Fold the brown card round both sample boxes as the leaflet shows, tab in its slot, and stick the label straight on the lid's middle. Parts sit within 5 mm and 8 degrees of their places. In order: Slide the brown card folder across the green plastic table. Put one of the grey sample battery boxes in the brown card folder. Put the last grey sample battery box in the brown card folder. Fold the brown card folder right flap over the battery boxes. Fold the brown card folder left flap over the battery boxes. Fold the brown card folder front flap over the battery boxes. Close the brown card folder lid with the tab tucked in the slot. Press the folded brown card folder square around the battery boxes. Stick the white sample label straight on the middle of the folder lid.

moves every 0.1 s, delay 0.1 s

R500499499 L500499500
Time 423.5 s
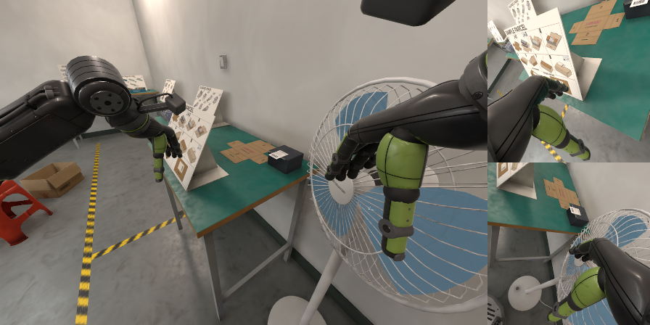C530 R531535288500600500502500600096t515488623i521606624m504606625r487607622l472604602e605506259 L447555344500600500498500400096t515512623i521394624m504394625r487393622l472396602e386541288

R500498499 L500497500
R500493500e500494500 L500493499e500494500
R500487500e500487500 L501487499e500487500
R500482500e500482500 L501481499e500482500
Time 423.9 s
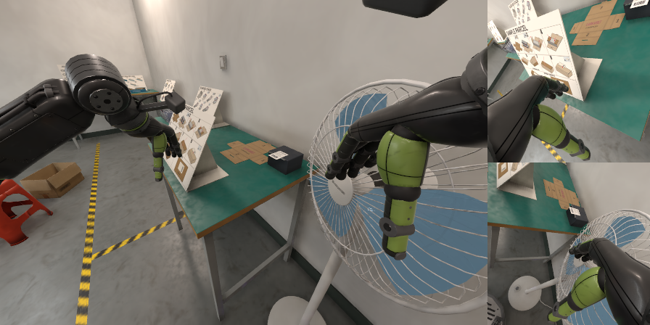C530 R531535288500600500501500600096t515488623i521606624m504606625r487607622l472604602e605506259 L447554344500600500498500400096t515512623i521394624m504394625r487393622l472396602e387542288

R501478499e500480500 L500477500e501479500
R501474499e499478500 L500474500e501477501
R500475499e499478500 L500475499e501478501
R500477500e499479500 L500477499e500479500
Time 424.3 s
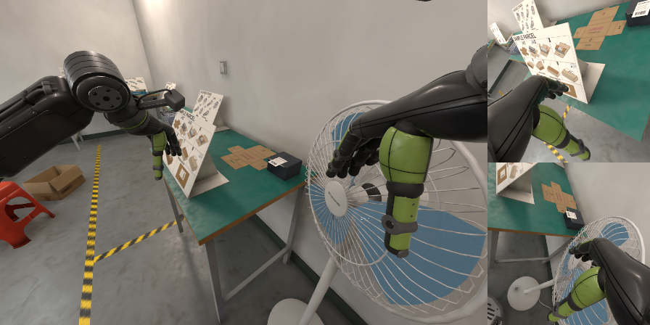C530 R531534288500600500502500600096t515488623i521606624m504606625r487607622l472604602e605507258 L447553344500600500499500400096t515512623i521394624m504394625r487393622l472396602e387542288

R500480499e500480500 L500480500e500480500
R500480499e500480500 L501480500e500480500
R500479499e500480500 L501479499e500480500
R501480500e500480500 L500480499e500480500
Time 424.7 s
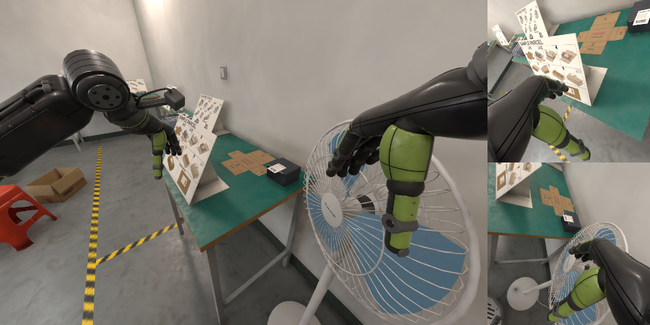C530 R531533288500600500502500600096t515488623i521606624m504606625r487607622l472604602e605505258 L447553344500600500499500400096t515512623i521394624m504394625r487393622l472396602e387540288

R501480499e501480500 L500480499e499480500
R500478499e500479500 L500477499e500479500
R500478499e500479500 L500478499e500479500
R500478499e500479500 L501478499e500479500
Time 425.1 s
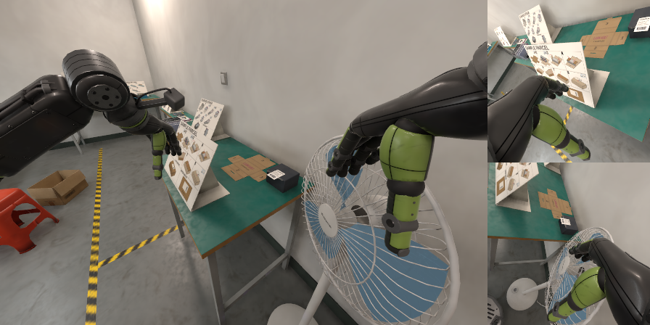C530 R531533288500600500502500600096t515488623i521606624m504606625r487607622l472604602e605506258 L447553344500600500499500400096t515512623i521394624m504394625r487393622l472396602e387541288

R500479499e500479500 L501479499e500479500
R500479499e500480500 L500479499e500480500
R501480499e500481500 L500480499e500481500
R501482499e501481500 L500481499e499481500
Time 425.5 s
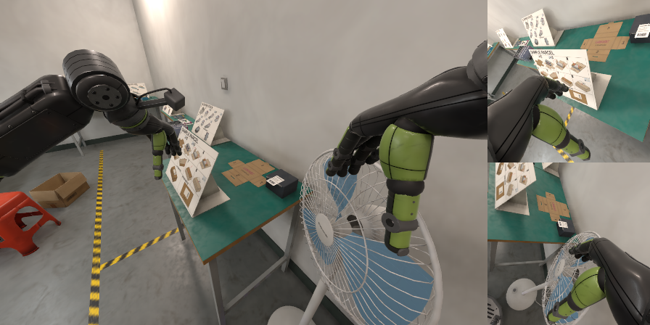C530 R531533288500600500502500600096t515488623i521606624m504606625r487607622l472604602e605506258 L447553344500600500498500400096t515512623i521394624m504394625r487393622l472396602e387541288

R500486499e502481501 L500485499e498482499
R500492499e501488501 L500492499
L500497499
hold
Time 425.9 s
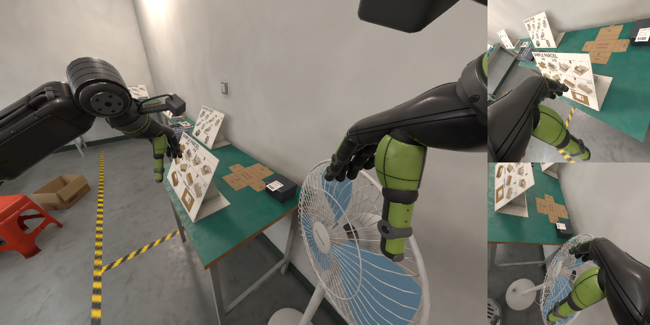C530 R531536288500600500502500600096t515488623i521606624m504606625r487607622l472604602e605506258 L447555344500600500498500400096t515512623i521394624m504394625r487393622l472396602e386541288

hold
hold
hold
B500501499
B502506497
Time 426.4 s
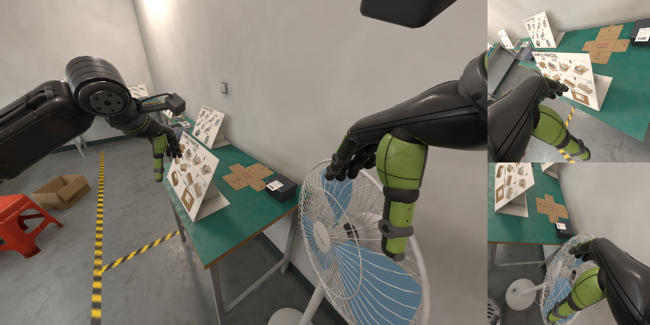C530 R531535288500600500502500600096t515488623i521606624m504606625r487607622l472604602e605506258 L447555344500600500498500400096t515512623i521394624m504394625r487393622l472396602e386541288

B504512494
B507519490
B509525486
B511532483
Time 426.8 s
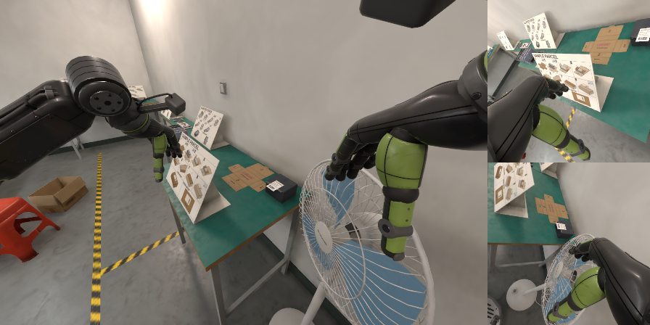C530 R531535289499600500502500600096t515488623i521606624m504606625r487607622l472604602e604506259 L447555344500600500498500400096t515512623i521394624m504394625r487393622l472396602e385541288

B513537481
B515542478
B517547475
B519551472
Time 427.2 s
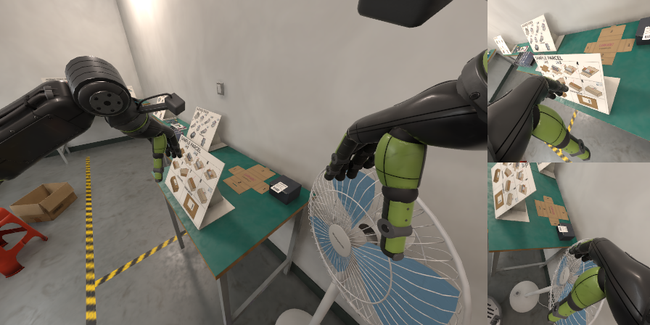C530 R531535289500600500502500600096t515488623i521606624m504606625r487607622l472604602e605506259 L447555344500600500498500400096t515512623i521394624m504394625r487393622l472396602e386541288

B521555470
R498499500 B522558468
B522561468
B523564466
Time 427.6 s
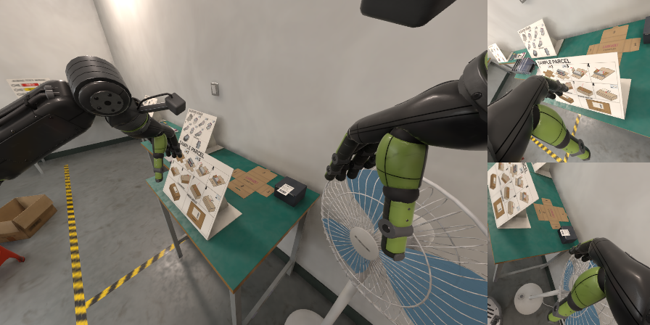C530 R531535289500600500502500600096t515488623i521606624m504606625r487607622l472604602e602506259 L447555344500600500498500400096t515512623i521394624m504394625r487393622l472396602e384541291

B524564465
B525566464
B524565465
B524565465
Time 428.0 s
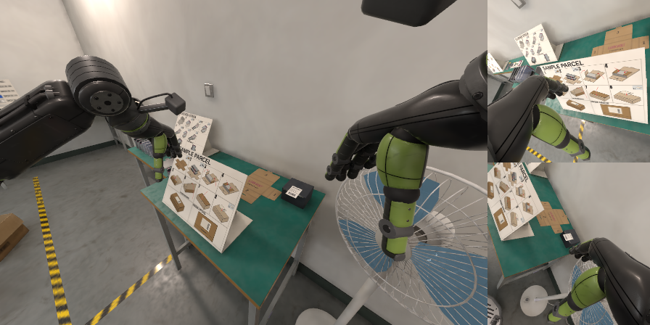C530 R531535288500600500502500600096t515488623i521606624m504606625r487607622l472604602e602506259 L447555344500600500498500400096t515512623i521394624m504394625r487393622l472396602e384541291

B524564465
B523562467
B522560468
B521558469
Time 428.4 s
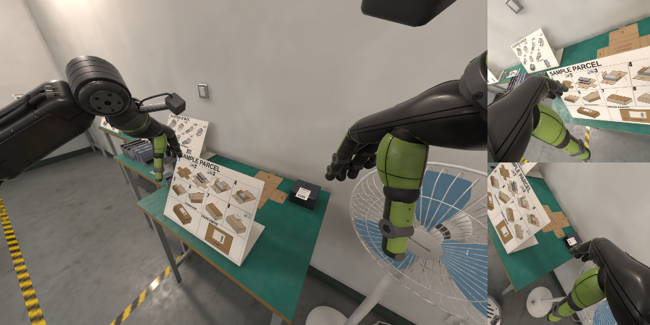C530 R531535288500600500502500600096t515488623i521606624m504606625r487607622l472604602e606506258 L447555344501600500498500400096t515512623i521394624m504394625r487393622l472396602e387541288

B520553471
B518549474
B517545476
B515540478
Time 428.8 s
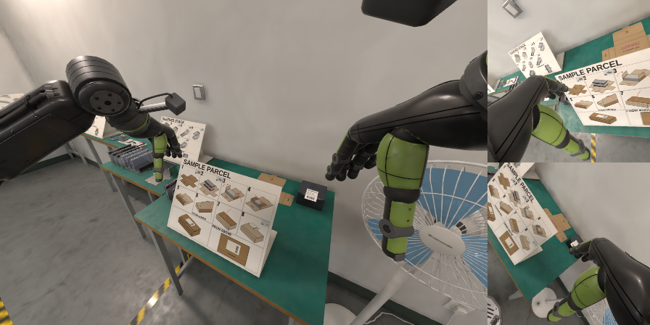C531 R531535288500600500502500600096t515488623i521606624m504606625r487607622l472604602e606506258 L447555344501600500498500400096t515512623i521394624m504394625r487393622l472396602e387541288

B512534481
B510529485
B508523488
B506517491
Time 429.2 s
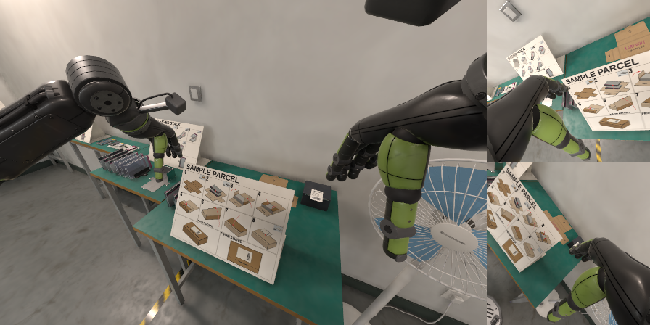C531 R531535288500600499502501600096t515488623i521606624m504606625r487607622l472604602e605506258 L447555343501600500498500400096t515512623i521394624m504394625r487393622l472396602e386541288

B503510495
hold
hold
hold
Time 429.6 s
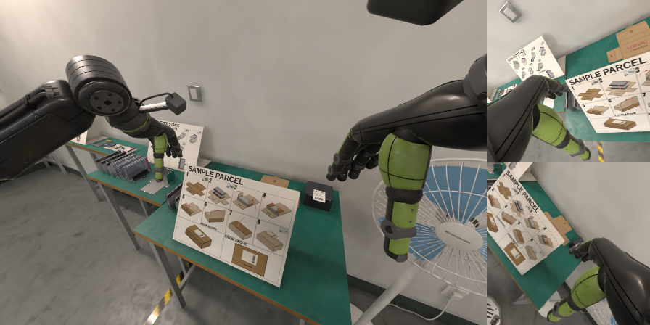C531 R532535288500600500502500600096t515488623i521606624m504606625r487607622l472604602e606506258 L447555343501600500498500400096t515512623i521394624m504394625r487393622l472396602e388541287

hold
hold
hold
hold
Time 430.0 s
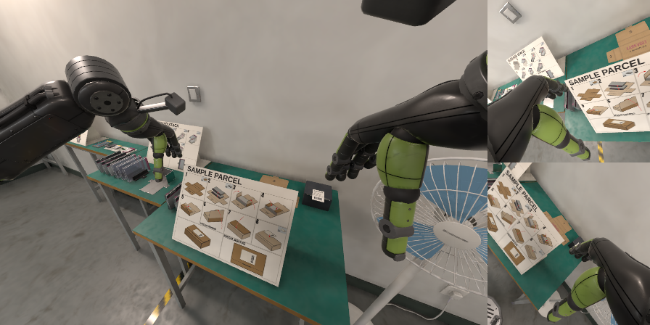C530 R531535288500600500502500600096t515488623i521606624m504606625r487607622l472604602e605506258 L447555344500600500498500400096t515512623i521394624m504394625r487393622l472396602e386541288

hold
hold
hold
R499500498499500501500
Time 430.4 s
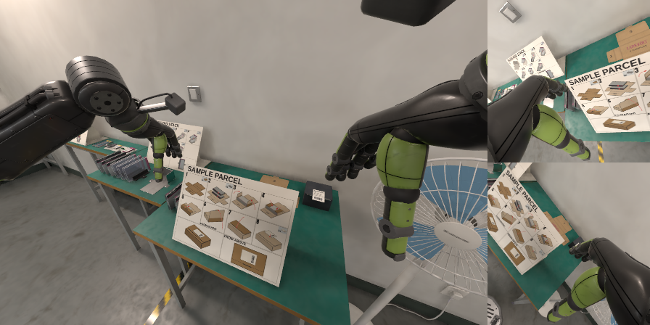C531 R531535288500600500502500600096t515488623i521606624m504606625r487607622l472604602e605506258 L447555344500600500498500400096t515512623i521394624m504394625r487393622l472396602e386541288

R496502498498499503500
R492505497495499505500
R489507495492499507500
R485508494490498510500
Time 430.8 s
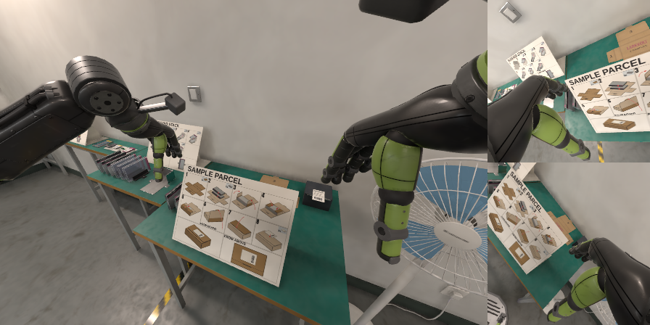C530 R530536288497600497501503600096t515488623i521606624m504606625r487607622l472604602e605507259 L447555344500600500498500400096t515512623i521394624m504394625r487393622l472396602e386541288

R481509492487498513500e502506507
R477509489484499516500e502507508
R474507487481500518500e502509510
R471505486478501521500e503513513
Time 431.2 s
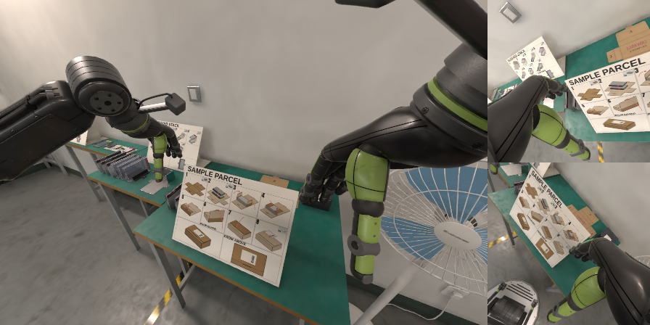C531 R522540285481596480497520598096t515488623i521606624m504606625r487607622l472604602e606509263 L447555344500600500498500400096t515512623i521394624m504394625r487393622l472396602e386541288

R470500485475503523500e503515514
R468494486471505525500e504516514
R468487488467507526500e503517515
R469480493464510527500e504520515
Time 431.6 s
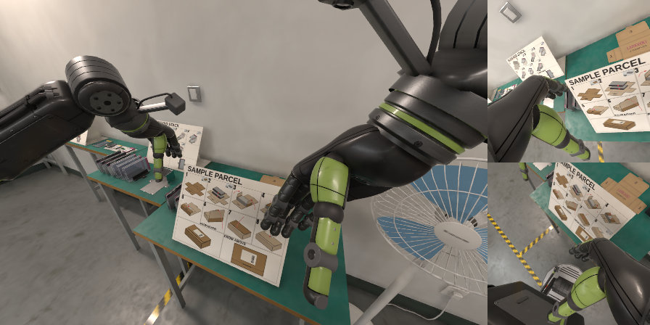C531 R506540277449568447487554583096t515488623i521606624m504606625r487607622l472604602e607515269 L447555344500600500498500400096t515512623i521394624m504394625r487393622l472396602e386541288

R471473501461513528500e504522515
R474468511458516528500e504524515
R479465524454518527500e504525514
R486465539449521526500e504527513
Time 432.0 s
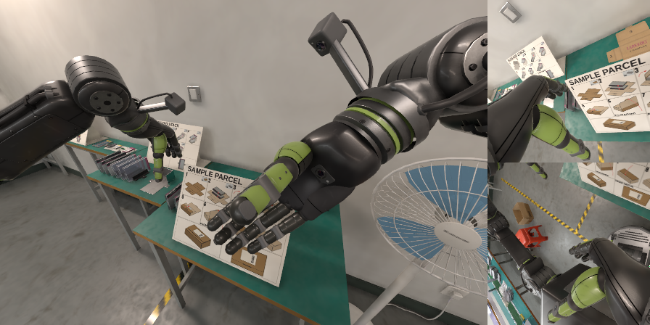C531 R492527277422507438470584546096t515488623i521606624m504606625r487607622l472604602e608523275 L447555344500600500498500400096t515512623i521394624m504394625r487393622l472396602e386541288

R493469555445523525500e505527511
R501477567442524523500e504524509
R508487572442523519500e503517505
R512494568445521515500e502509502
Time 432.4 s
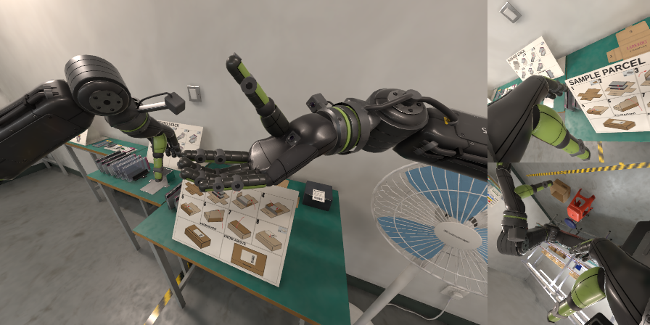C531 R488512301418444488445583490096t515488623i521606624m504606625r487607622l472604602e610534280 L447555343500600500498500400096t515512623i521394624m504394625r487393622l472396602e386541287

R515499561448518513500e501503500
R518502557449517514500e500497498
R520504556450518515500
R523505555450520515500
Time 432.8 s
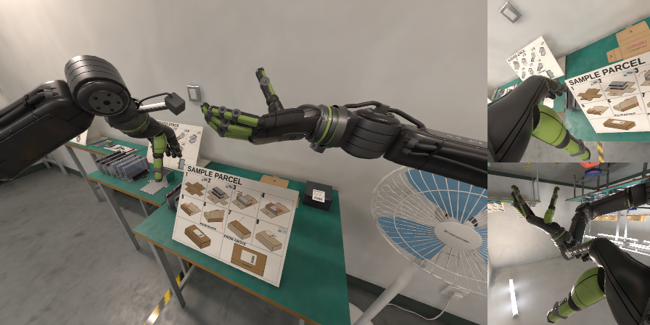C531 R495512332437446556422545456096t515488623i521606624m504606625r487607622l472604602e610535280 L447555343500600500498500400096t515512623i521394624m504394625r487393622l472396602e386541287

R524507549450521516500
R524509539453521516500e495496504
R522512528456521514500e495497505
R520517518458519512500e494496505
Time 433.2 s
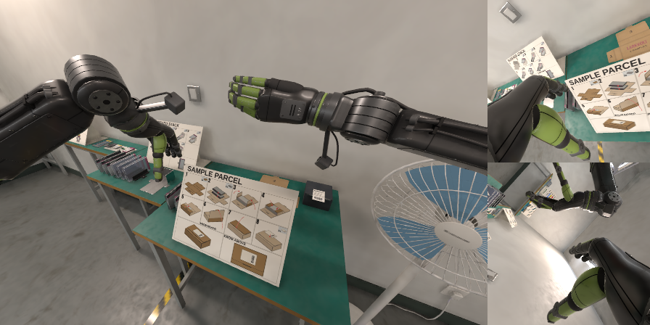C531 R506517355469493595405495469096t515488623i521606624m504606625r487607622l472604602e609532280 L447555343500600500498500400096t515512623i521394624m504394625r487393622l472396602e386541287

R518519508459518512500e494497505
R515521498460517511500e494497505
R512522490462515508500e494496504
R511521483464513507500e494496504
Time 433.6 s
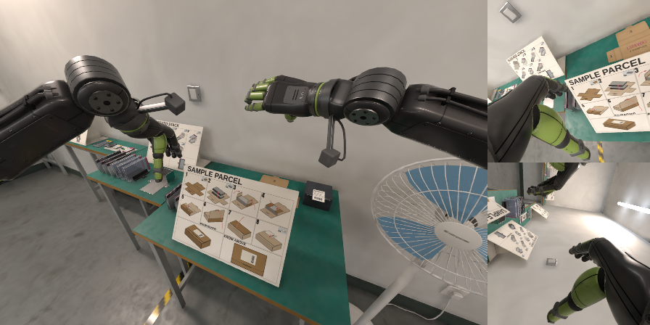C531 R515529359492548587405470507096t515488623i521606624m504606625r487607622l472604602e606531282 L447555343500600500498500400096t515512623i521394624m504394625r487393622l472396602e386541287

R509519478466512505500e494496504
R507517474467511503500e494495504
R506514470469510502500e494496504
R506511469472508501500e495497503
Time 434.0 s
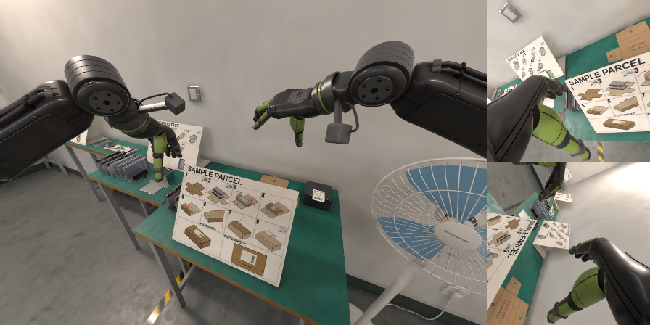C531 R519539349500585553412475540096t515488623i521606624m504606625r487607622l472604602e604529284 L447555343500600500498500400096t515512623i521394624m504394625r487393622l472396602e386541287

R506508469474507499500e495497503
R506505469477506498500e495497503
R506503471480505498500e497498502
R506502474483504498500e497498502
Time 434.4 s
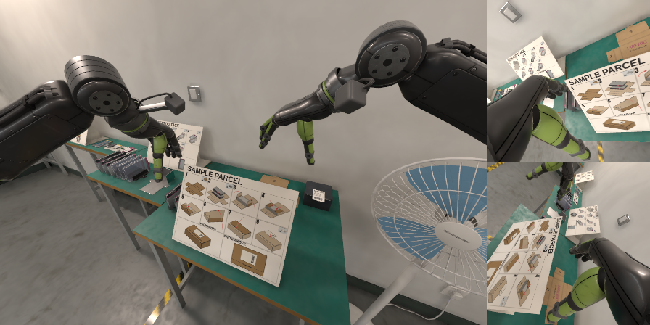C531 R522544335504599516417494556096t515488623i521606624m504606625r487607622l472604602e602528284 L447555343500600500498500400096t515512623i521394624m504394625r487393622l472396602e386541287

R505500477485503498500e496498502
R505499480487502497500e497499502
R504498484490501498500e497499502
R503498487493501498500e498499502
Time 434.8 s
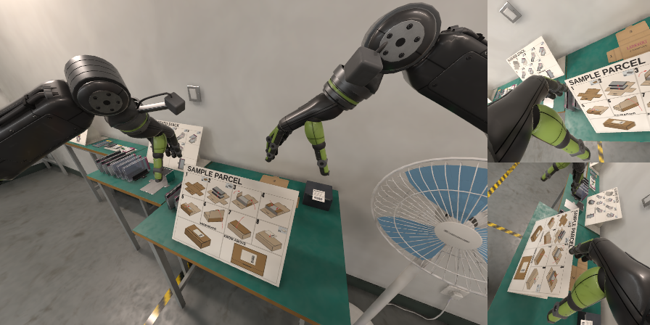C531 R524544325507600495420509559096t515488623i521606624m504606625r487607622l472604602e601527285 L447555343500600500499500400096t515512623i521394624m504394625r487393622l472396602e386541287

R502499491496501499500
R501499496498500499500
hold
hold
